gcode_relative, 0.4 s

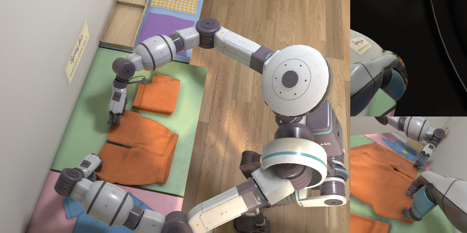R 832 -37 783, 1 5 -100, 15 99 5, 40, tips 21 28 153, 30 89 155, 6 88 155. L 858 255 784, -2 -12 -99, 11 99 -13, 24, tips 22 -36 153, 30 -79 155, 6 -82 154. Base. Camera 481 874 2389, 5 -52 -85, -98 -19 6

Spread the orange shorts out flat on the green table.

T1 G91 G1 X0.0 Y0.0 Z0.0 A0.0 B0.0 C0.0 S40.8
T2 G91 G1 X-0.7 Y-0.9 Z-0.7 A0.0 B0.0 C0.0 S10.3
T2 M100 (thumb) 0.7 -8.3 -2.2
T2 M100 (index) 0.0 8.3 -2.1
T2 M100 (middle) 0.0 3.0 -1.6
